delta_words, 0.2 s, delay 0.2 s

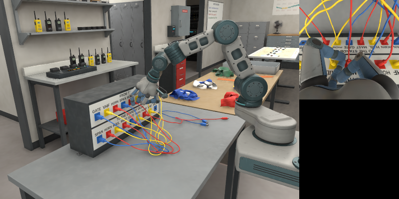R -61 390 1109, -42 86 28, -90 -36 -24, 34, tips 0 -25 127, -23 0 98, 0 28 157, -29 0 157. Base. Camera 571, -1 31 95, 100 2 0

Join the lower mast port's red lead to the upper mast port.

R right 1 down 1 near 1 tipaway 0 close 14t500500500i500500500m500483496r517500495 B500500500
